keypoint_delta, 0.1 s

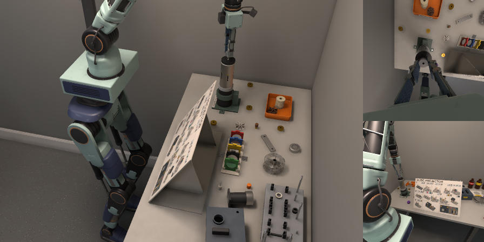R 193 824 1366, 1 100 0, 18 0 -98, 26. Base. Camera 1109, 0 66 75, 100 0 0

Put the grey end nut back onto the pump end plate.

R500503500504500474494500526 B500500500
